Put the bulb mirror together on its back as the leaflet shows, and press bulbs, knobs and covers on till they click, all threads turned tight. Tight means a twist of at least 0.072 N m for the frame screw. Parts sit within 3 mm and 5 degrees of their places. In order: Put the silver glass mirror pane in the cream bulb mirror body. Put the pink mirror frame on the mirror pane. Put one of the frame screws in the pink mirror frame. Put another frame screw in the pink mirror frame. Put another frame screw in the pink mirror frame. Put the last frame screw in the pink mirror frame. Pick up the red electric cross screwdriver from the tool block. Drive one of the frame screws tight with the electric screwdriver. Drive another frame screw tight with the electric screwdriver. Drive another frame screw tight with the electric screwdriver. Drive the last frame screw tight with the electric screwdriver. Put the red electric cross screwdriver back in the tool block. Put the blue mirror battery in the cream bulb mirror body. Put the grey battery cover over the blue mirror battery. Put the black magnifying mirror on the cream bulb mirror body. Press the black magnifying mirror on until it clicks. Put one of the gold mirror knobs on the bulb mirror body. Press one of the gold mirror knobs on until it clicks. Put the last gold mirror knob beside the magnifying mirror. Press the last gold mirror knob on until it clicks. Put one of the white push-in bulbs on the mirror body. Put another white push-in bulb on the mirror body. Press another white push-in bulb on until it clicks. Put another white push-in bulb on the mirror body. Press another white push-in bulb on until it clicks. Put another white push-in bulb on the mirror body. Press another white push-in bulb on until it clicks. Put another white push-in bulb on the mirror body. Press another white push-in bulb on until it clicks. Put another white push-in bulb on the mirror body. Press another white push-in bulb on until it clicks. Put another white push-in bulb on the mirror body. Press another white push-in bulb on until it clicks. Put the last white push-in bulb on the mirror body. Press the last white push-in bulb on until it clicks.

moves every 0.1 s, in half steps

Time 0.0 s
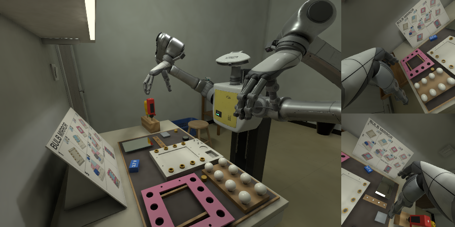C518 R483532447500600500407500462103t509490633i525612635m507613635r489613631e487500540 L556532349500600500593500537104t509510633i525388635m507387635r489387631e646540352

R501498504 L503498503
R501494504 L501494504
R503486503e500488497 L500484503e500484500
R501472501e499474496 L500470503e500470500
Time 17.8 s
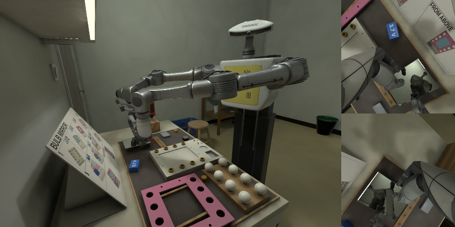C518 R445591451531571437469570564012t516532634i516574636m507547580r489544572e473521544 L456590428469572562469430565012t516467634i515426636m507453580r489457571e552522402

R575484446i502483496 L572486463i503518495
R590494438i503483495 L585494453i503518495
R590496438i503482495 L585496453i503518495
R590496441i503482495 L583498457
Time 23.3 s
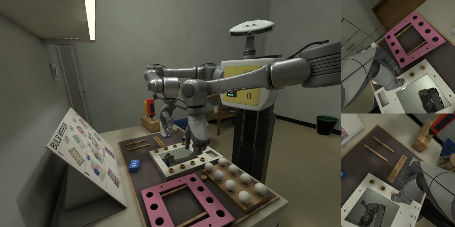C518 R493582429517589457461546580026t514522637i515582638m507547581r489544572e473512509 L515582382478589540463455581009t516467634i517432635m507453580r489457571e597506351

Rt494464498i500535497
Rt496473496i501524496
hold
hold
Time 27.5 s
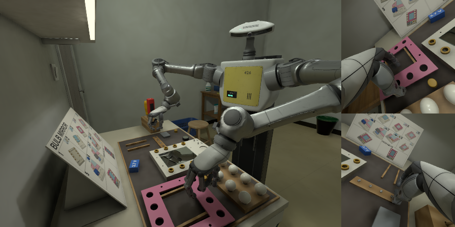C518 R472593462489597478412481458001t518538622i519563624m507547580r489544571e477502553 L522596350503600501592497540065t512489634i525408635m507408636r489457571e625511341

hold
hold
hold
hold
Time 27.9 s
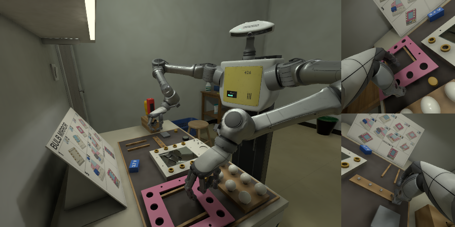C518 R472594462489597478412480457001t518538622i519564624m507547580r489544571e477502554 L522597349503600501592497539065t512489634i525408635m507408636r489457571e626512341

L499508501
R501498499 L499518501
L500524503
L503524500
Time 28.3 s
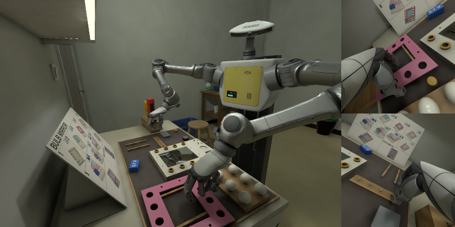C518 R472594462489597478412481457001t518538622i519564624m507547580r489544571e477502554 L522601350503600501592497540065t512489634i525408635m507408636r489457571e625515341

L503516500
hold
hold
Lt500499500i500503501m500502500
Lt501495500i500506501m500505500
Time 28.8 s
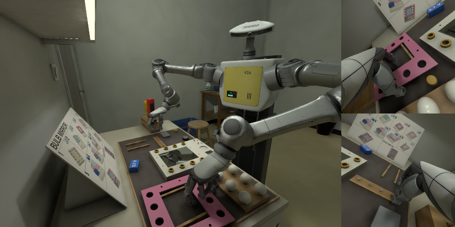C518 R472593462489597478412481457001t518538622i519564624m507547580r489544571e477502554 L522602350503600501592497540065t512489634i525408635m507408636r489457571e625516341

Lt501492500i500509500m500509500
Lt502490500i500510500m500507500
Lt500490499i500503499m500504499r500500499
Lt501477496i499509499m500509497r500500497
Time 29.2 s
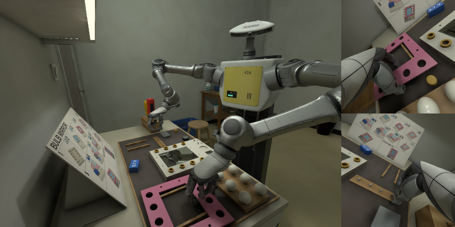C518 R472593462489597478412481457001t518538622i519564624m507547580r489544571e477502554 L522602350503600501592497540051t513483634i526416636m507416636r489457571e625516341

Lt503462489i498517496m500517494
Lt503460488i498520496m499519494r500500497
Lt504460487i498524495m499523493r500500497
L501490501t503463488i498522495m499522494r500500497
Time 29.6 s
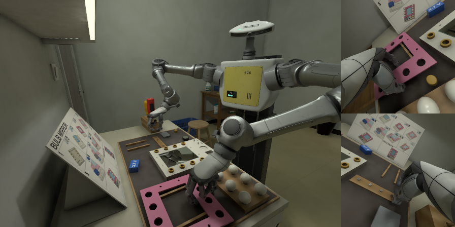C518 R472594462489597478412481457001t518538622i519564624m507547580r489544571e477502554 L522602350503600501592497540046t514479634i525417635m507416635r489457567e625516341

L501480501t502467491i499519496m500519495r500500497
L503468500t497494500i500510499m500504501r500499497
L503458500t495506505i500505501m500498503
L500448500t494510505i500502501m500497503r500499497
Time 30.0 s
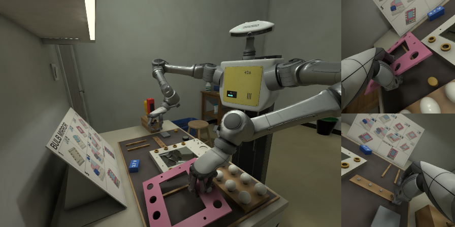C518 R472593462489597478412481457001t518538622i519564624m507547580r489544571e477502554 L522597349503600501592497540008t518457630i525431634m506436631r489456563e626513341

L500446503501502499500t495506502i500502500r500499497e497458503
L498454513500514500500t496503501i501502501m500499502e496458504
L496468523500526500500t497501501i501501501r500499499e493470504
L495486530500536500500t497501501i500500501m500499501r500500502e490482504
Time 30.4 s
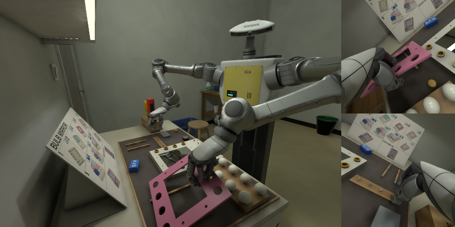C518 R472594462489597478412481457001t518538622i519564624m507547580r489544571e477502553 L521588352503600501595497531017t516465633i526431635m506433634r489455561e626505342

L493490531500540500500t498501501r500500503
L495496532500540500500t498500500i500502500m500500501r500501504
L493496534500538500500t499499500i500502500r500501504
L493498534501538499500t499499500r500501504
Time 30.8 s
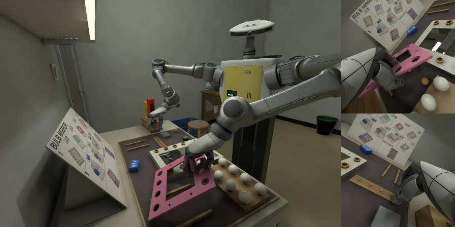C518 R472594462489597478412481457001t518538622i519564624m507547580r489544571e477502553 L520588358503600499600497503019t516467634i526431636m506433635r489455565e624502342

L493496534501540499500t499499500
L495496532501540501500t499499500m500499500r500500502
L495498532501538501500t499499500r500500502e461466517
L495498532500538500500e457470518
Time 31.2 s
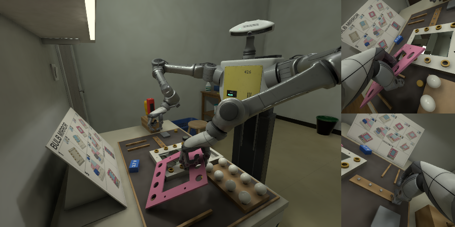C518 R472594462489597478412481457001t518538622i519564624m507547580r489544571e477502553 L518587364502600499597498475021t515469635i526430636m506432635r489456568e618495345

L495498532499540499500i500502499e463490513
L495498532500540497500t500498499
L495498535501540499500t500498499
L495498535501540499500r500501501
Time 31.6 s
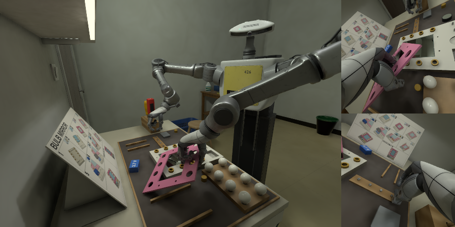C518 R472594462489597478412481457001t518538622i519564624m507547580r489544571e477502553 L516587371502600499586497450022t515469634i526430635m506432635r489456569e613496346

L496500534500540500500
L495500532500540500500t500499500
L493500531500540500500
L495502532499540499500e464534509
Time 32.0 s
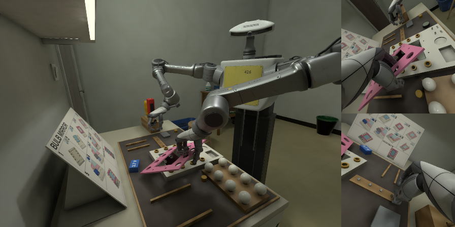C518 R472593462489597478412481457001t518538622i519564624m507547580r489544571e477502553 L514588378502600498569497427022t515469634i526430635m506432635r489457570e609504346

L495504532499540499500e464530512
L493508534500538500500e458530514
L495514535501534499500
L495526532501522499500
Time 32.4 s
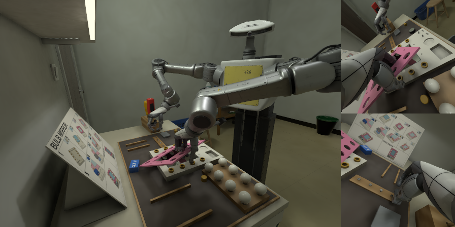C518 R472593462489597478412481457001t518538622i519564624m507547580r489544571e477502553 L513589383501600498547497412027t514474635i526430635m506432635r489457568e603509348

L493536531
R500500503 L494534525
L492518521496500496500t501492499i500495500m500494500r500501504
Lt501494499i500492500m500491500r500501505
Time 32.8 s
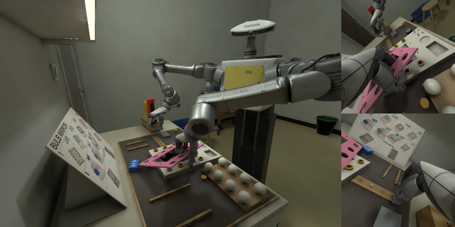C518 R472593461489597478412480457001t518538622i519564624m507547580r489544571e477502553 L513594386499600499544500410033t513481635i526431635m506431635r489456566e602513348

Lt501495499i500490500m500489500r500502506
Lr500501508
Lt501492500
L500498503500500500500t502490500r500499508
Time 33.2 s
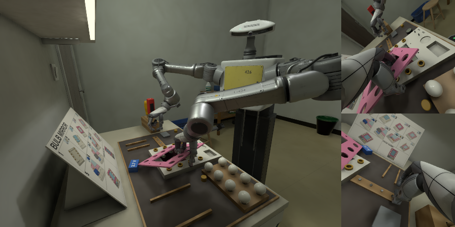C518 R472593462489597478412480457001t518538622i519564624m507547580r489544571e477502554 L512594386499600499544500410047t513484634i526421635m506420635r489457567e601513349

Lt502489500r501500507
Lt502489500r501499507
Lr500500507
Lt502490499
hold
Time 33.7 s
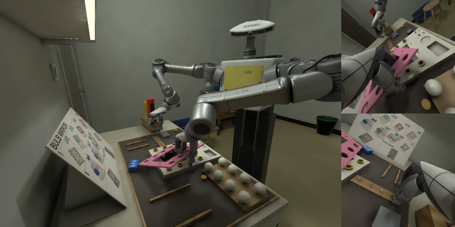C518 R472593462489597478412480457001t518538622i519564624m507547580r489544571e477502554 L512593386496600501544502410042t514479634i526421635m506420635r489457571e603514348

L501502507
L504500504t501493500i500498500m500499500r500499506
L506498503497498494500t501497500i500496500m500496500
L507498504499492496500t501495500i500499500m500499500
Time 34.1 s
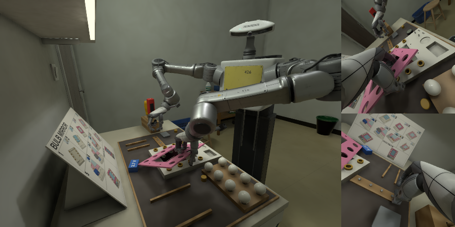C518 R472594462489597478412481457001t518538622i519564624m507547580r489544571e477502554 L513593386497600501545502411044t514478634i526418635m506418635r489456573e604514348

L506498503501488499500t500499500i500497500m500497500r500500503
L506498500503486500500t500497500i500500501m500501500
L504500499503484500500t500502500i500496500m500497500r500500502
L503502497504484502500t500499500i500501500m500501500
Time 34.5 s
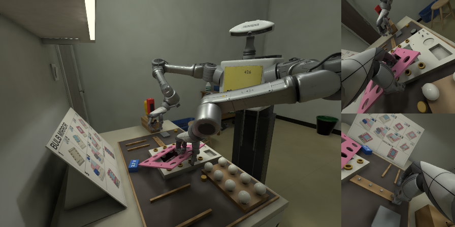C518 R472593462489597478412481457001t518538622i519564624m507547580r489544571e477502554 L513593386496600503554505416047t514479634i526416636m506416635r489456576e607513346

L502502496504484502500t499504500i500498500m500497500
L503502494504484502500t499508500i500495500m500495500
L503502494506484503500t498510500i500494500m500494500r500501496
L503504494506484503500t499508500r500501495
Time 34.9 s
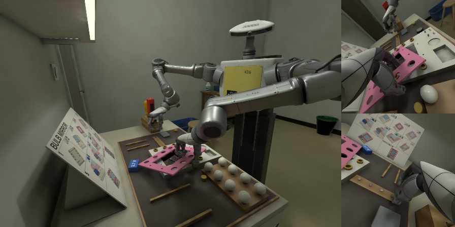C518 R472593462489597478412481457001t518538622i519564624m507547580r489544571e477502554 L513594385494600507563509423060t512488634i526411635m506411635r489457574e610513345

L504506493506486503500t499505499r500500496e506500497
L504508493504486504500r500500498e509498497
L503506494503490503500t500500499
L503502497501494501500
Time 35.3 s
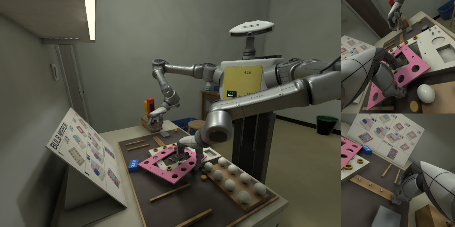C518 R472593462489597478412481457001t518538622i519564624m507547580r489544571e477502554 L514595383491599509569512429065t512492633i526411635m506411635r489457571e612513345

Lt500497500
Lt500497501
Lt501496501
L503500497503496503500
L504502493507490507500t501495500
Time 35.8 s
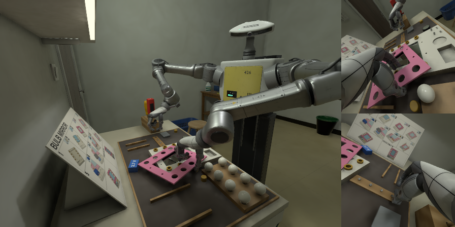C518 R472593462489597478412481457001t518538622i519564624m507547580r489544571e477502554 L514595383490599509570514430064t512491634i526411635m506411635r489457571e613513344

L506506492507490507500
L506508495505496506500t501496500
L504508499504500504500
L504506499505500506500
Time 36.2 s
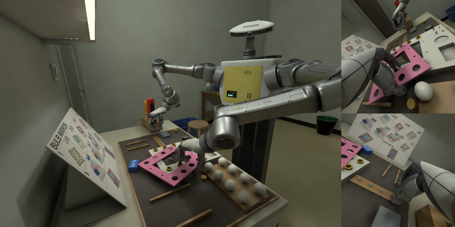C518 R472593462489597478412481457001t518538622i519564624m507547580r489544571e477502554 L514597382485598514572520433060t512487634i526411635m506411635r489457571e616516343

L506504497507500507500
L509502495507500507500
L509500495t500501500
L507498496
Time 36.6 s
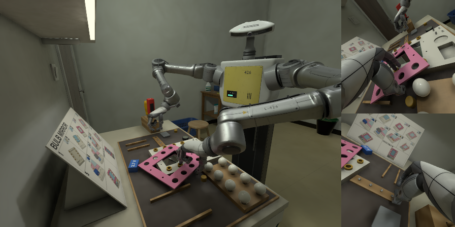C518 R472593462489597478412481457001t518538622i519564624m507547580r489544571e477502554 L515598381481597517571525434059t513486634i526411635m506411635r489457571e620521342

L506490500499500499500t500502500
L504482502495500494500
L500470503488500487500
L496462507484500482500e456426514
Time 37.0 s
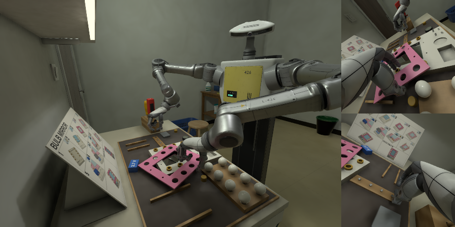C518 R472593462489597478412481457001t518538622i519564624m507547580r489544571e477502554 L515594381487598512572517433061t512488634i526411635m506411635r489457571e618515343

L496470507486500485500e461438514
L498484504e480474508
Le491498503
hold
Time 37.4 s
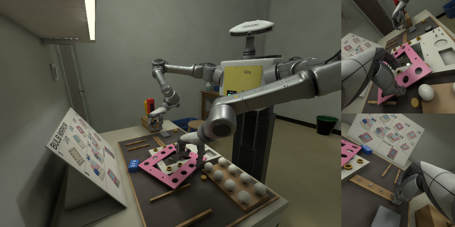C518 R472594462489597478412481457001t518538622i519564624m507547580r489544571e477502554 L515591381492599508573511433061t512488634i526411635m506411635r489457571e614507344

hold
L501492507499494499500t500499500i500501500m500501500
L501484516499488499500t501496500i500504500m500504500
L498484521497478497500t501495500i500505500m500505500
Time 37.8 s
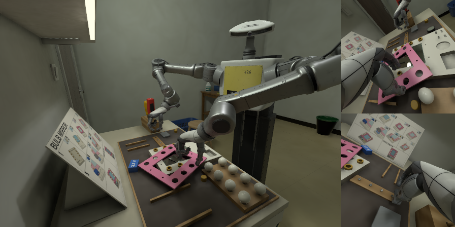C518 R472594462489597478412481457001t518538622i519564624m507547580r489544571e477502554 L515589383493600507577510437056t513486634i526413635m506413635r489457571e613503345

L498492518499468496500t501495500i500505500m500505500e468428524
L498494518499466496500t501496500i500504500m500504500e474444522
L502498523500472494500t500496500e494496503
L505500526502472496500t500501500i500501500e519548482
